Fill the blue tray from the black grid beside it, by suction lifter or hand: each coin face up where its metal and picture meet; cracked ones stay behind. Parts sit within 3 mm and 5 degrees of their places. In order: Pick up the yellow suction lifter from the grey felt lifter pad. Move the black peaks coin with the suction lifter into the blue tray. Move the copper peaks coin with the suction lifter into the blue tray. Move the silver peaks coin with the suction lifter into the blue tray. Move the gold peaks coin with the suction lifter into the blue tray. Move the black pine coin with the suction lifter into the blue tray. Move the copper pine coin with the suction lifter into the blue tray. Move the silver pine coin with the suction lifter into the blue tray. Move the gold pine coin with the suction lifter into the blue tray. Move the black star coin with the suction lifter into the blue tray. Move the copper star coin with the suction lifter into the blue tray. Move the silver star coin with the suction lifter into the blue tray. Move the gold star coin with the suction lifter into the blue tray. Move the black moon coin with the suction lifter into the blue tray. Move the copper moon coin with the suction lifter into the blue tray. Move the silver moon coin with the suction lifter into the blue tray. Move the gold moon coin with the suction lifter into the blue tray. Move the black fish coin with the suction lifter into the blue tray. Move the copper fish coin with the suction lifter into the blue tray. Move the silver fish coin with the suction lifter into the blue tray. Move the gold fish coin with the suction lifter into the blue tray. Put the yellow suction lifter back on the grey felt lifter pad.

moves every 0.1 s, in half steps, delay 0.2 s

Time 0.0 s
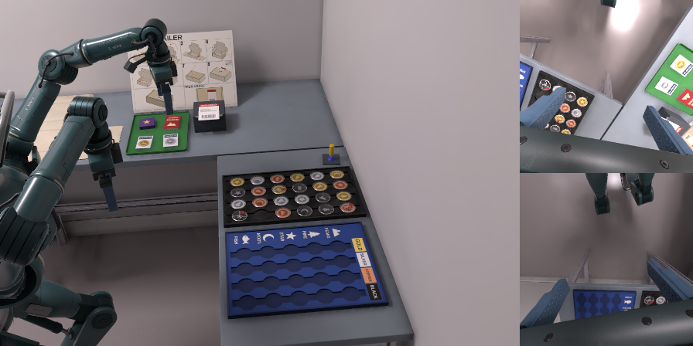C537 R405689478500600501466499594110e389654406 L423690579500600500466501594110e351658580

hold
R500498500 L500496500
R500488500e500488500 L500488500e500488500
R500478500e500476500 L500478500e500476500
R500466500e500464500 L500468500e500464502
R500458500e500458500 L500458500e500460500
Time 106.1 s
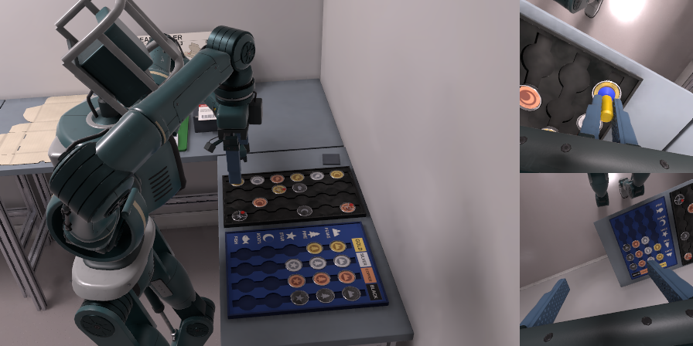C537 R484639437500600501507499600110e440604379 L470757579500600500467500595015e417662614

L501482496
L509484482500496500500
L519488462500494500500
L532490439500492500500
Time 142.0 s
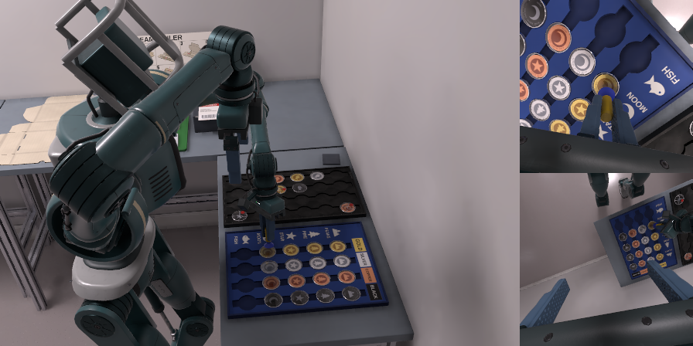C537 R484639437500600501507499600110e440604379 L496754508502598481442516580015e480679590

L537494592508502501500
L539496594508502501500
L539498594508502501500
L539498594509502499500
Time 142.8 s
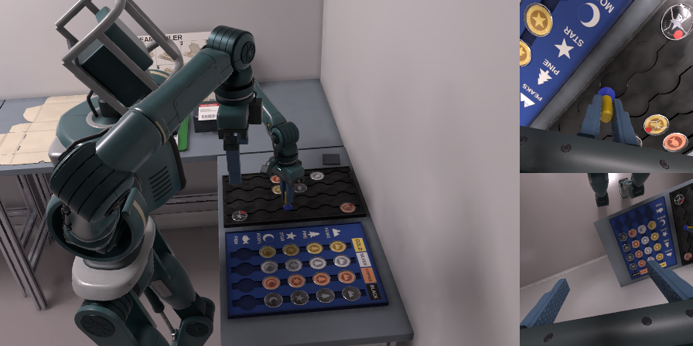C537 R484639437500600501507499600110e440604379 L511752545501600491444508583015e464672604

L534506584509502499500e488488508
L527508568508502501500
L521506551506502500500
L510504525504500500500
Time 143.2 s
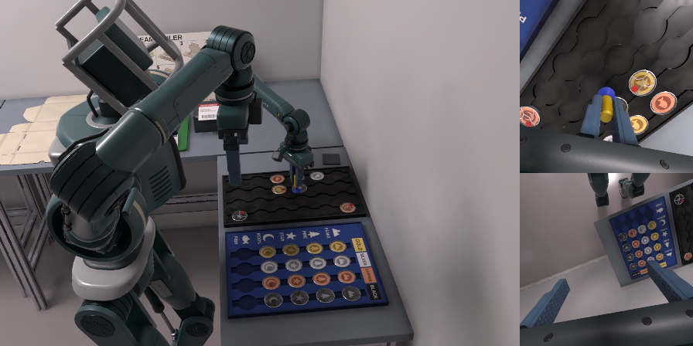C537 R484639437500600501507499600110e440604379 L519753563500600497445502584015e461670605

L503502508
hold
hold
L498510499
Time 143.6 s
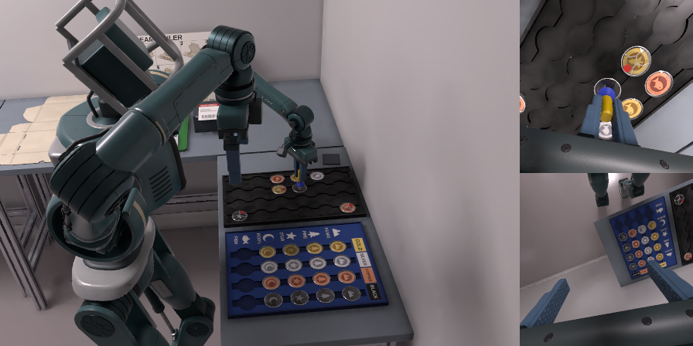C537 R484639437500600501507499600110e440604379 L521754568500600500445500584015e461670605

L496520500
L496520500
L498514499
hold
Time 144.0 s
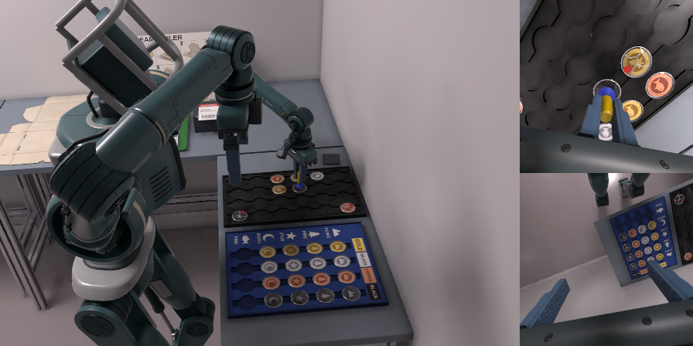C537 R484639437500600501507499600110e440604379 L520757569500600500445500584015e462671605

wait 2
L500502500
L500500500
L500498500
L500494500
L500486500
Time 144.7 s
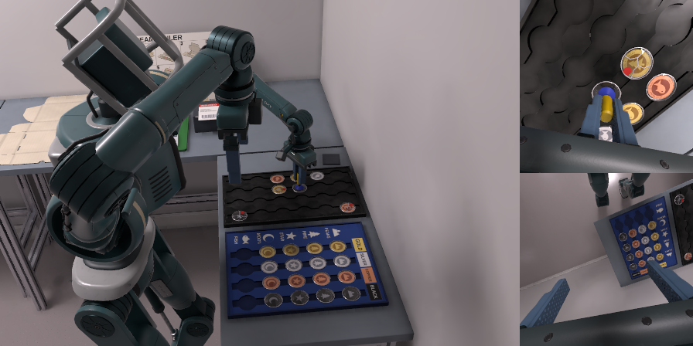C537 R484639437500600501507499600110e440604379 L520757568500600500445500584015e462671605

L499482497
L495484481
L487488461
L479492438
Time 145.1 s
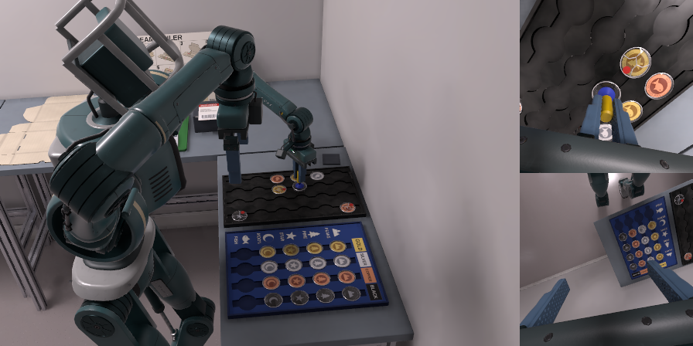C537 R484639437500600501507499600110e440604379 L520755568500600500445500584015e461670606

L471492420
L467494408500498500500
L465494403
L464494398e544506470
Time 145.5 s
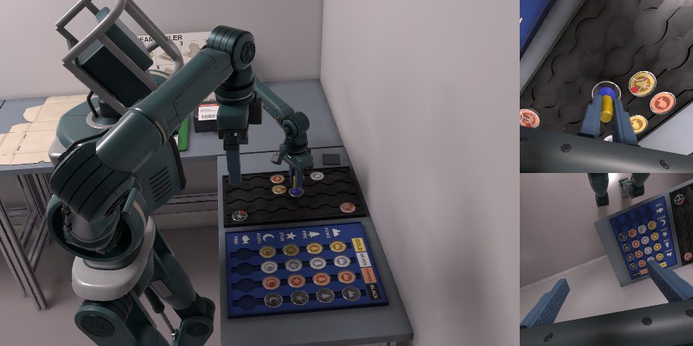C537 R484639437500600501507499600110e440604379 L515753554500600500445500584015e465671603

L465494401e549506463
L465496401498498499500e552510456
L464498400
L465498401
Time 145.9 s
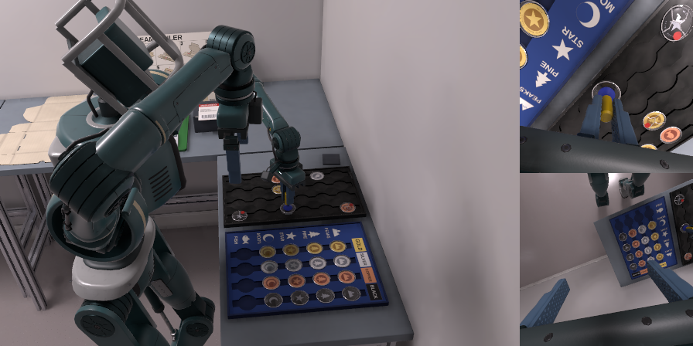C537 R484639437500600501507499600110e440604379 L508752533500600500444500583015e476673595

L466498399500498500500
L465498401
L464498400
L465498401
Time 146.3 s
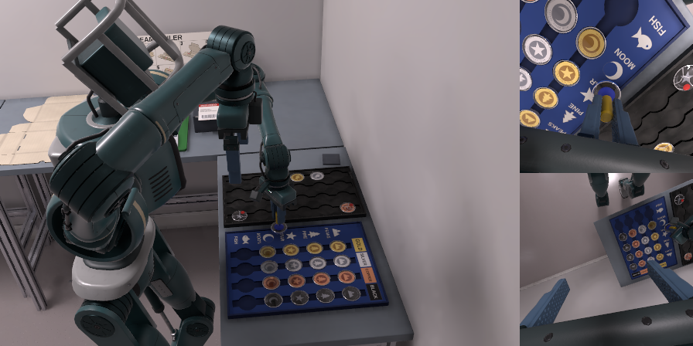C537 R484639437500600501507499600110e440604379 L499751509500600500443500582015e487678581

L465500401
L465502401498498499500
L465502403e528514401
L464500400
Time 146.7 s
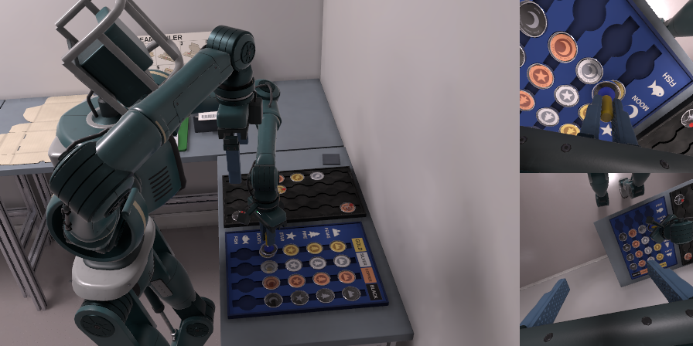C537 R484639437500600501507499600110e440604379 L492751490500600500443500582015e496683562

L465500401499498502500
L466504405
L467504412
L474506428498500499500
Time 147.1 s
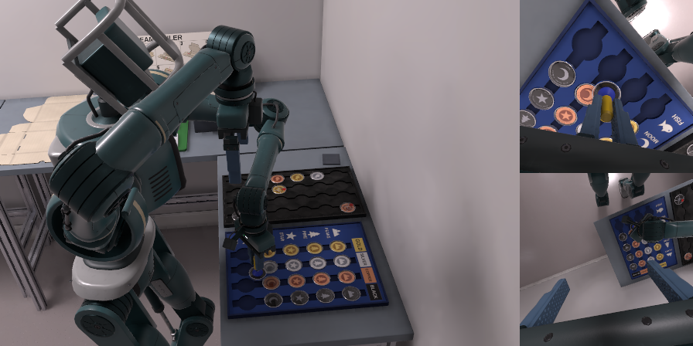C537 R484639437500600501507499600110e440604379 L485751470500600500441499581015e499686540

L482506448
L491504473
hold
hold
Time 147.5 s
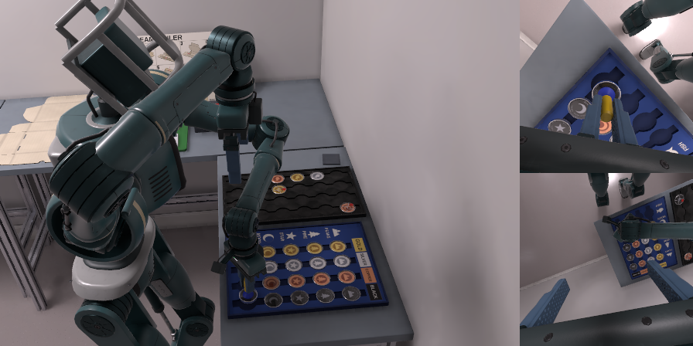C537 R484639437500600501507499600110e440604379 L480753456500600500441500581015e498688528

hold
hold
L499510502
L499518502
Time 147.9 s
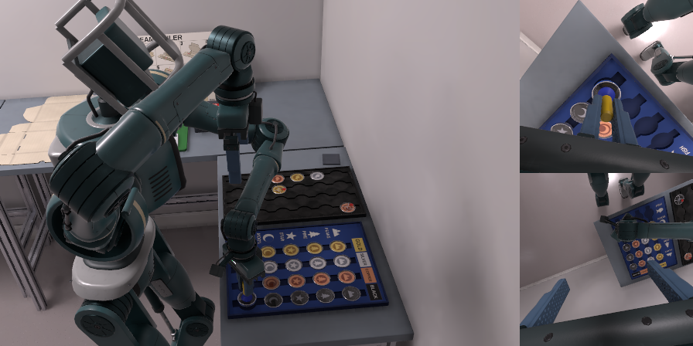C537 R484639437500600501507499600110e440604379 L480753455500600500441500581015e498688528

L500518500
L500514500
L500514500
L500512500498498499500
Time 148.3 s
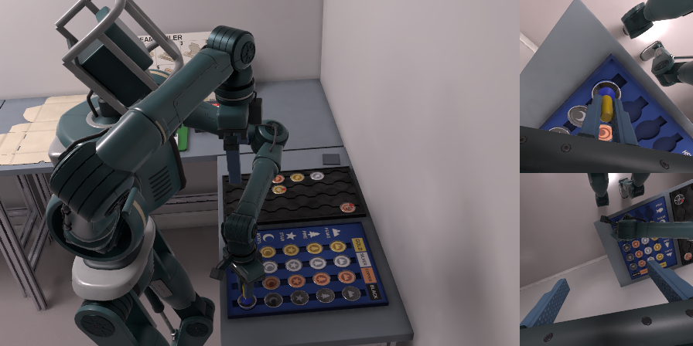C537 R484639437500600501507499600110e440604379 L480757456500600500441500581015e497689528

L499506502490498498500
L500504506479500498500
L498502510470500499500
L498502510468500498500
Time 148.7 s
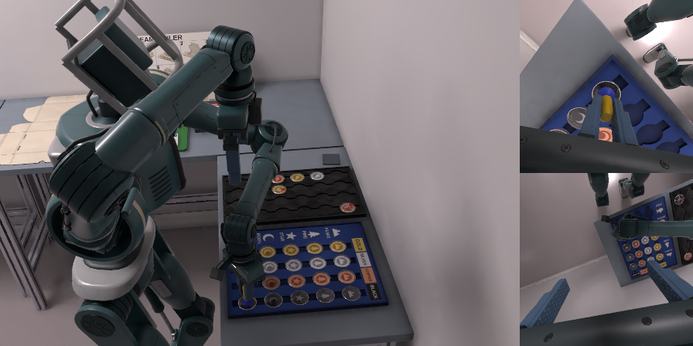C537 R484639437500600501507499600110e440604379 L480757456501600492441507580015e497690533

L500504506481500499500
L501504503494500500500
L499504502
hold
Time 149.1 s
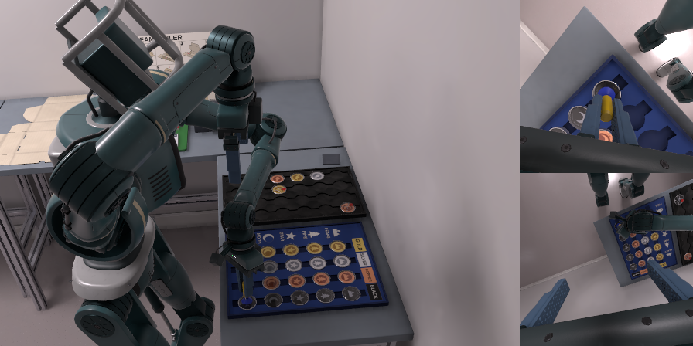C537 R484639437500600501507499600110e440604379 L480757457502597477441519578015e497692542

L499502502
L499496502
L500488504
L505484519503502499500
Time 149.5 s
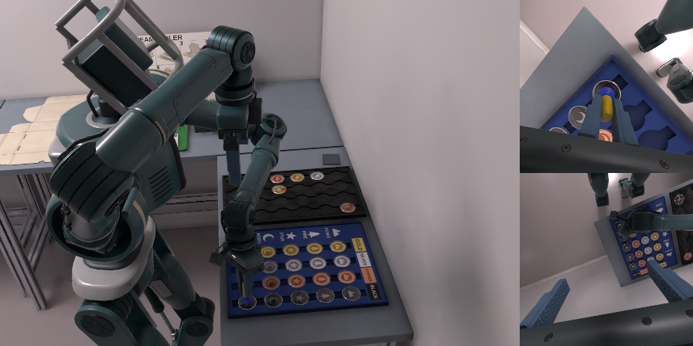C537 R484639437500600501507499600110e440604379 L480756457502597477441519578015e497692542

L508488542504504500500
L512492569504504500500
L517494590504504500500
L519496602506506500500
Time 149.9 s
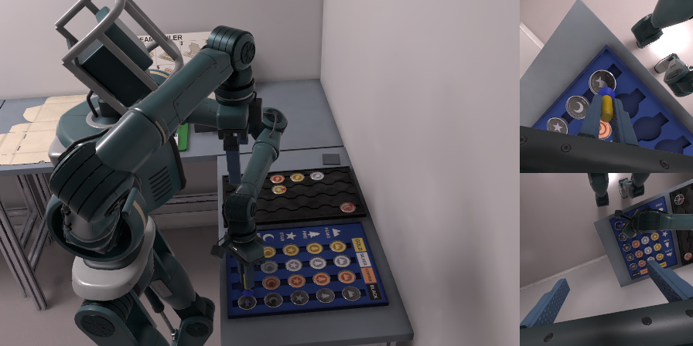C537 R484639437500600501507499600110e440604379 L481754466502598480443518580015e497689550

L519496606506506500500
L518496608506504500500
L520496609506504500500
L520498609506504500500
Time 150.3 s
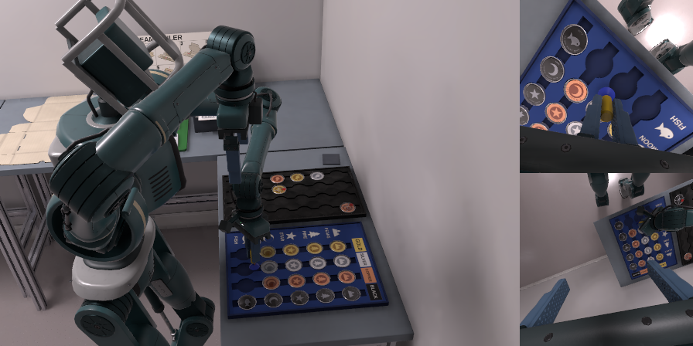C537 R484639437500600501507499600110e440604379 L485753488501599483446515583015e492683571

L520498609506504500500
L520498609506506500500
L518500608506506500500
L518500608506504500500
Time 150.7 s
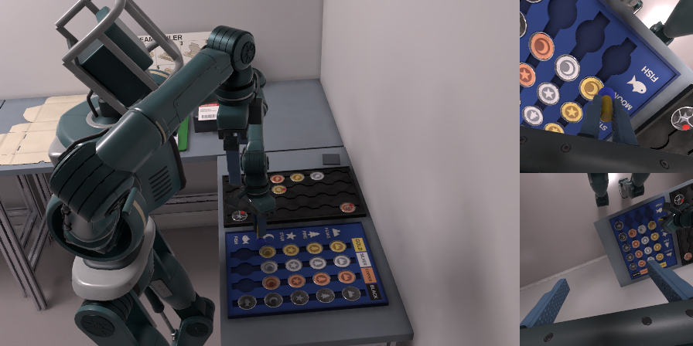C537 R484639437500600501507499600110e440604379 L490752511501599487449512585015e480677590

L520500609506504500500
L520500609506504500500e429474550
L518502608508504501500e434472543
L520502609508504501500
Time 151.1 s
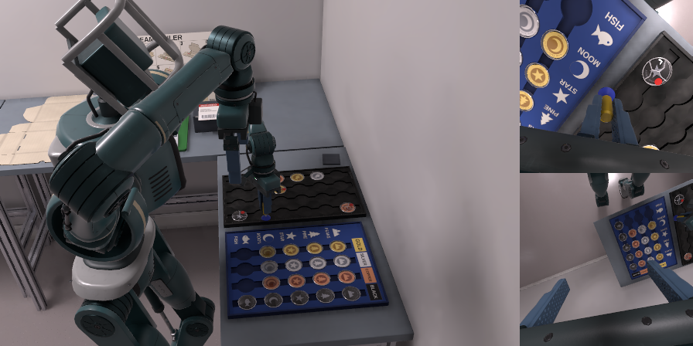C537 R484639437500600501507499600110e440604379 L494752534500600490451509587015e464672604

L520502609506506500500
L520502609506506500500
L520502609506504500500
L520504604506504500500
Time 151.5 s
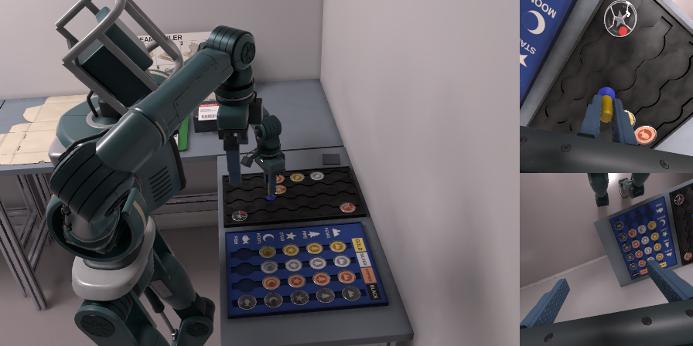C537 R484639437500600501507499600110e440604379 L499753560500600495455504589015e450668610

L516504596506506500500
L513506578506504500500
L511506556504504500500
L506504528
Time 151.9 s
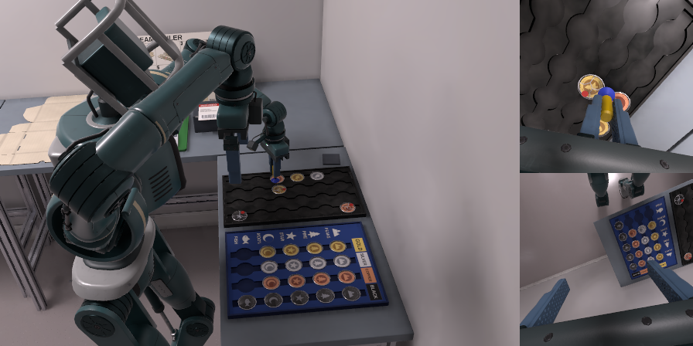C537 R484639437500600501507499600110e440604379 L501754577500600499457501590015e442667613

L503500510
hold
hold
L503510499
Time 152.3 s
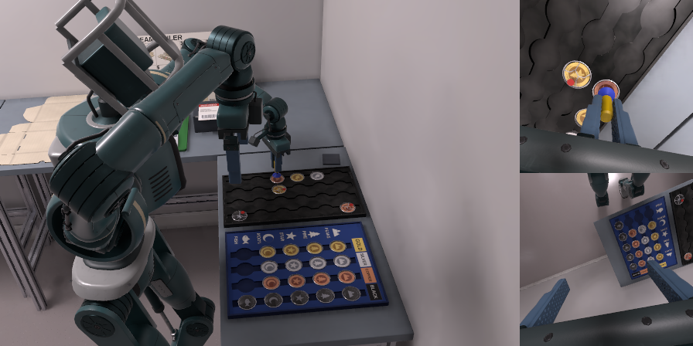C537 R484639437500600501507499600110e440604379 L502754581500600499459500591015e442667613

L503520499
L502520501
L500514500
L500506500
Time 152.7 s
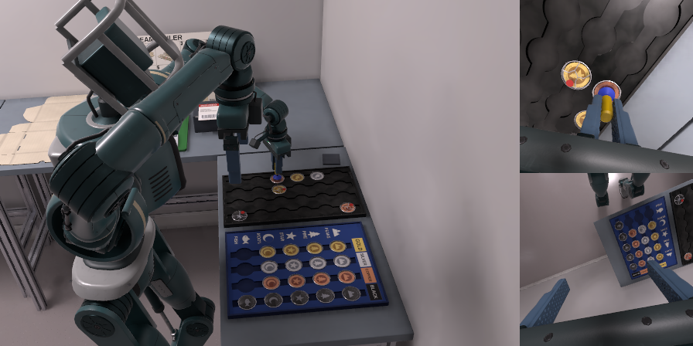C537 R484639437500600501507499600110e440604379 L503757581500600499459500591015e443667613

hold
L500504500500500500500
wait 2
L500502500
L500500500
L500498500
L500494500
L500486500
L500482496
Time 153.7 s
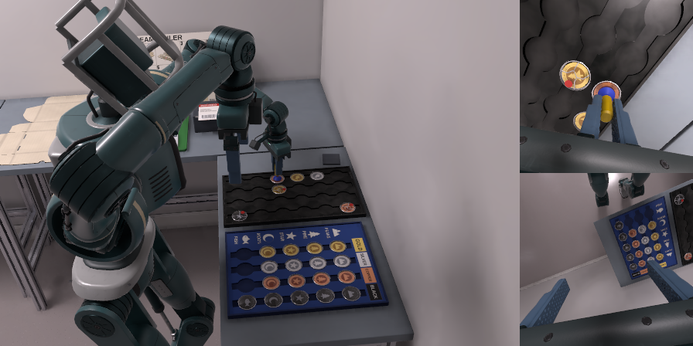C537 R484639437500600501507499600110e440604379 L503757581500600500458500591015e443667613

L495484479500498500500
L490488460500496500500
L486490432500496500500
L483492412500496500500
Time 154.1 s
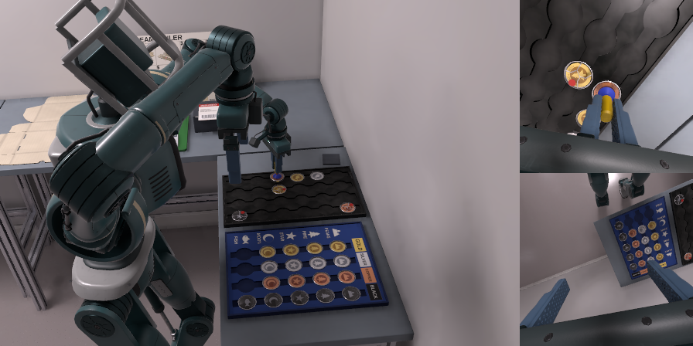C537 R484639437500600501507499600110e440604379 L502754578500600500458500591015e443667613

L479492400500494500500e549504485
L477494393500494500500e560506478
L478494391500496500500e568508473
L475498392498496499500e571514465
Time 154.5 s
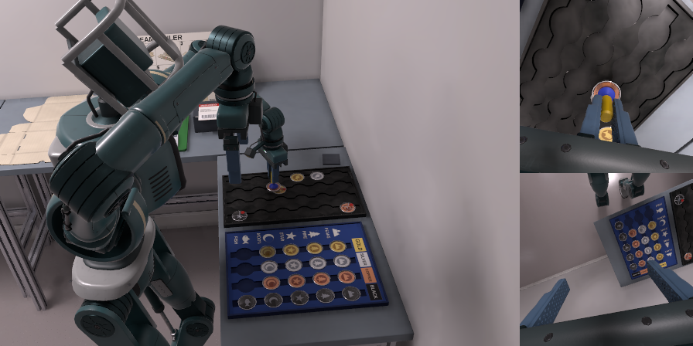C537 R484639437500600501507499600110e440604379 L498752557500600500454500589015e452668610

L477496393498494499500e578516455
L478496391498494499500e583516446
L477498393500494500500
L477498393500494500500
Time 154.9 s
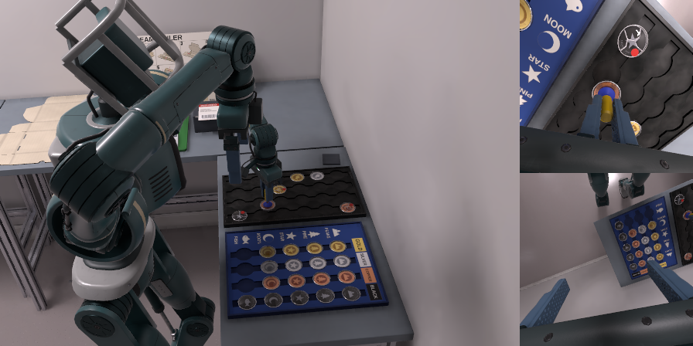C537 R484639437500600501507499600110e440604379 L493751533500600500451500587015e469671601

L478498391498494499500
L478500391
L475502392497496501500
L475500392499494502500
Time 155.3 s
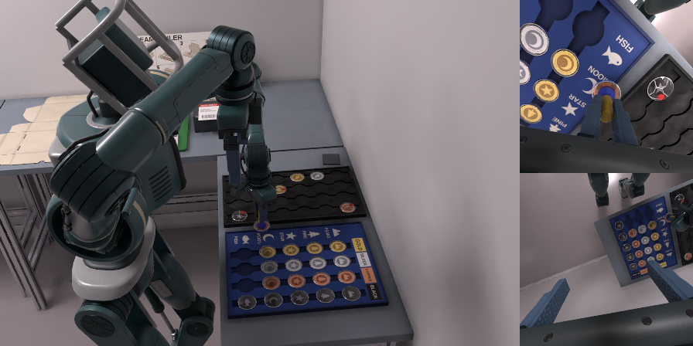C537 R484639437500600501507499600110e440604379 L488751511500600500448500585015e486677583

L477502393500494500500
L478502391498494499500
L478504397498494499500
L479504404
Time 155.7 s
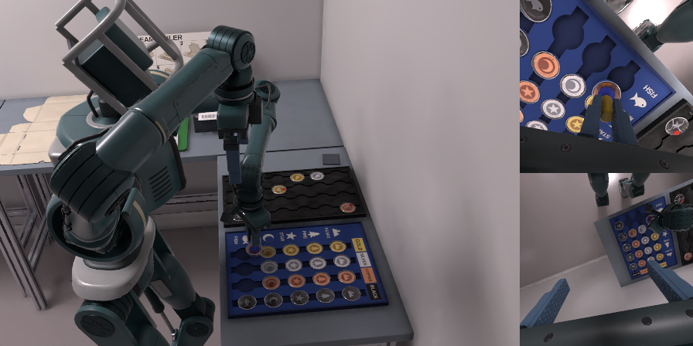C537 R484639437500600501507499600110e440604379 L483751490500600501445499583015e496683560

L483506423500496500500
L487506444498496499500
L494504472
hold
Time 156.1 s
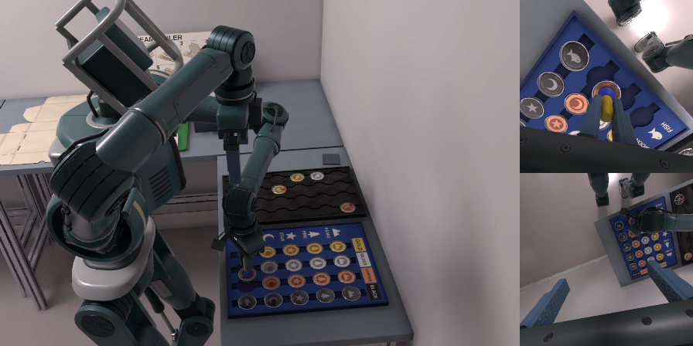C537 R484639437500600501507499600110e440604379 L479753472500600501442499581015e499687543

L500500500
hold
L500502500
L502508501
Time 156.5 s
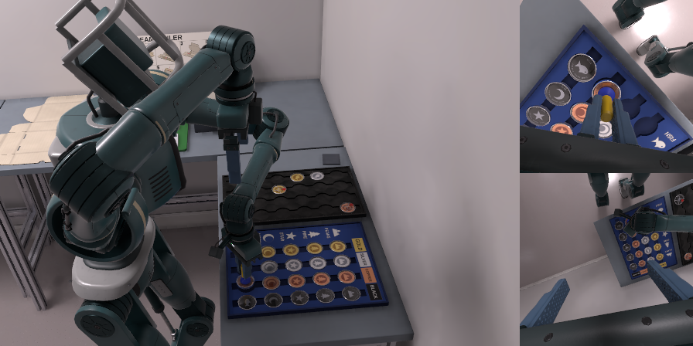C537 R484639437500600501507499600110e440604379 L479753470500600500441501581015e498688542

L504516501
L501518503
L500516500
L500512500
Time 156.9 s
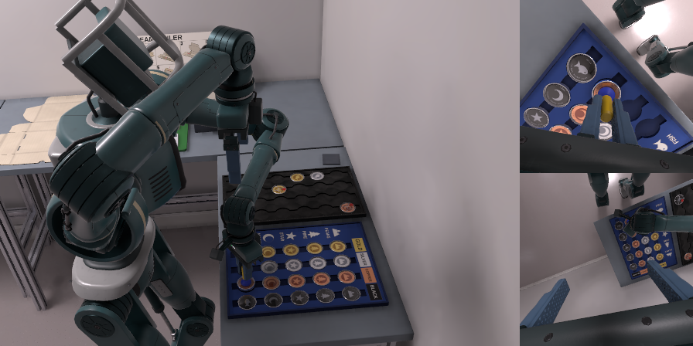C537 R484639437500600501507499600110e440604379 L479756470500600500441500581015e498689542

L500510500
L501504503489500500500
L500502506479500498500
L498502510471500497500
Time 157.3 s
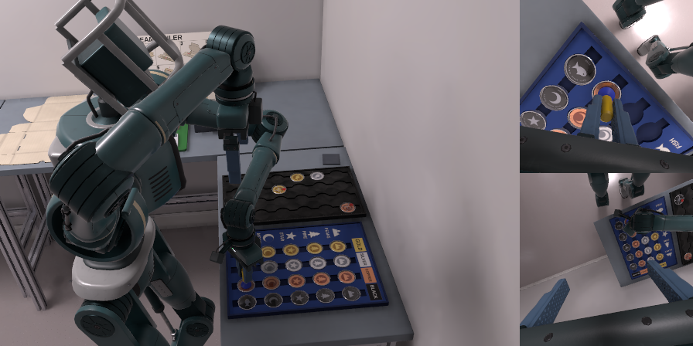C537 R484639437500600501507499600110e440604379 L479757470500600497441503581015e498690544

L498504510470500499500
L500504506481500499500
hold
L499504502500500500500
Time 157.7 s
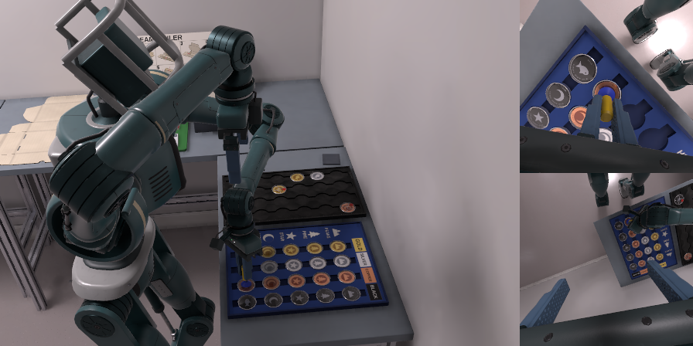C537 R484639438500600501507499600110e440604379 L479757471502597478442519579015e495691556

hold
hold
L499496502
L500488504e504486501
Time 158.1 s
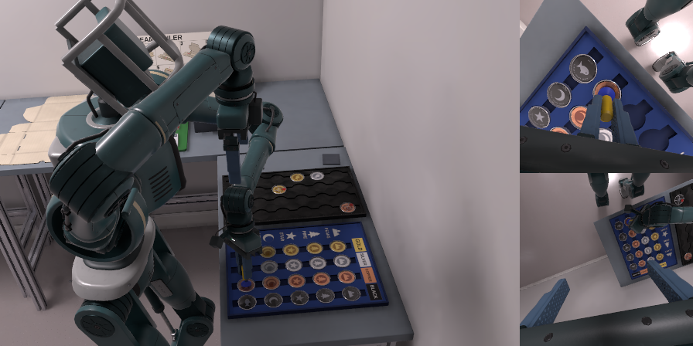C537 R484639437500600501507499600110e440604379 L479757471502597477442520579015e495692556

L510484519502504501500
L520488538504508500500
L531492564504510500500
L539494582504512500500
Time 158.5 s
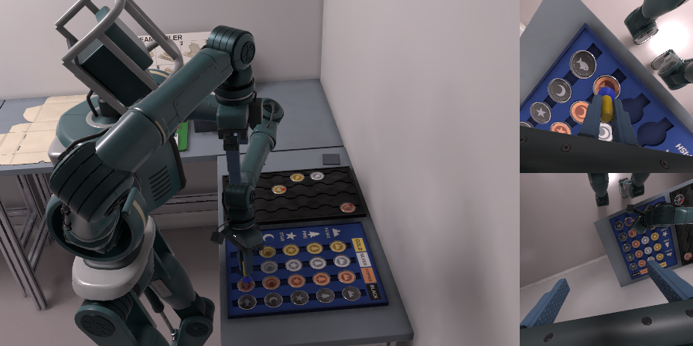C537 R484639437500600501507499600110e440604379 L481754475502598479444518581015e495688560

L546496593504514500500
L549496596507514498500
L550496599507512498500
L548496598507512498500
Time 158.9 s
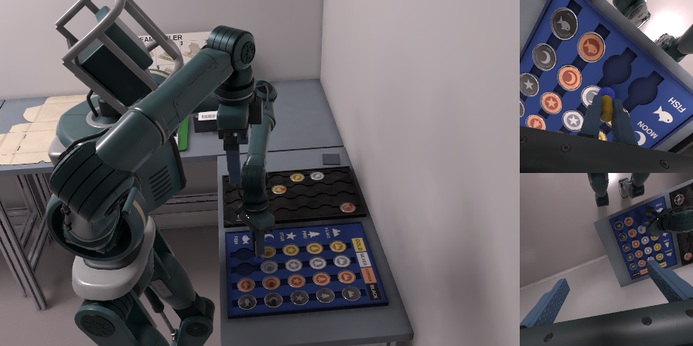C537 R484639437500600501507499600110e440604379 L490753494500598482452516586015e489681577

L549496600506512500500
L550498599506512500500
L550498599506514500500
L550498599507514498500e461476541
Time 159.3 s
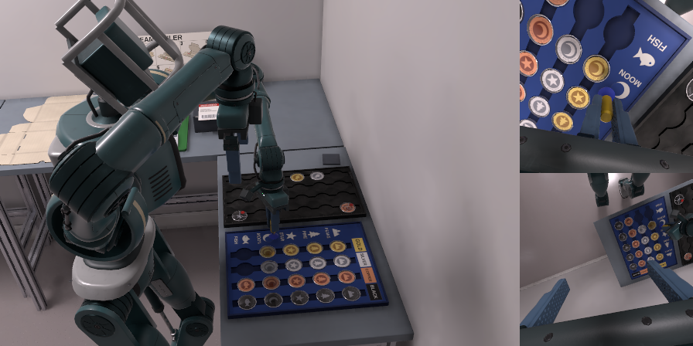C537 R484639437500600501507499600110e440604379 L502752518499599486461512591015e479675591

L550498599507514498500e463480535
L550500599507512498500e464484531
L550500599506512500500e469490524
L548500598506514500500e476490518
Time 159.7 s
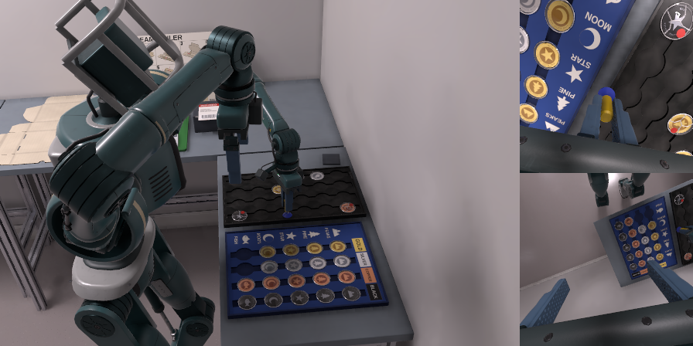C537 R484639437500600501507499600110e440604379 L513752539499600491470509595015e471671599

L550500599507514498500e479490515
L550500599507512498500
L549502600506512500500
L550504599504514500500
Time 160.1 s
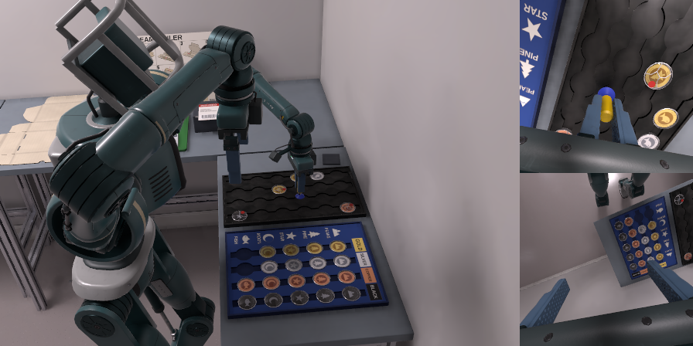C537 R484639437500600501507499600110e440604379 L522752557499600494478505597015e466669603

L547504593505514498500
L545504588507512498500
L535504569507512498500
L525506551504510500500
